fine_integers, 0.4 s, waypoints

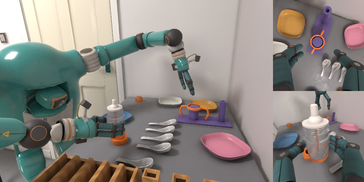R 447 106 113, 6 96 -26, 100 -6 -1, 55, tips 0 -39 145, 12 33 146, -12 33 146. L 521 476 161, 23 20 -95, 66 -75 1, 84, tips 0 51 146, 12 -50 147, -12 -50 147. Base. Camera 856 -184 368, -69 67 -28, 71 70 -5
44679,10631,11343,-14520,-13576,-11094,5457,0,-3878,14524,1152,3259,14591,-1151,3319,14630,52106,47631,16125,-28080,-10661,-4451,8362,0,5104,14577,1152,-4981,14662,-1152,-4955,14706,0,0,0

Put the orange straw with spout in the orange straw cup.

44552,10541,11349,-14445,-13640,-11056,3988,0,-418,13541,1152,512,13721,-1152,585,13763,52002,48098,14243,-28003,-10807,-4432,8394,0,5144,14568,1151,-5017,14660,-1152,-4990,14705,8,-7,0
